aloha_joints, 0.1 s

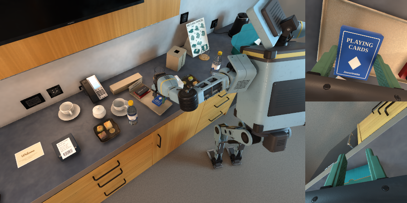R joints 132 55 -106 118 96 -83 62, 444 -252 179, -1 0 -100, 0 100 0, 36. L joints 122 119 -112 107 82 -73 -60, 211 641 55, 0 1 -100, 75 66 1, 65. Torso joints 397. Base. Camera -656 841 1082, 64 -11 -76, -17 -99 0
[2.128, 2.078, -1.961, 1.862, 1.432, -1.269, -1.042, 0.59, 2.308, 0.952, -1.857, 2.062, 1.676, -1.442, 1.084, 0.33, 0.397, 0.000, 0.000, 0.000]

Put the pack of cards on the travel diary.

[2.135, 1.984, -1.931, 1.741, 1.480, -1.292, -1.096, 0.49, 2.309, 0.953, -1.856, 2.063, 1.676, -1.442, 1.083, 0.33, 0.397, 0.000, 0.000, 0.000]
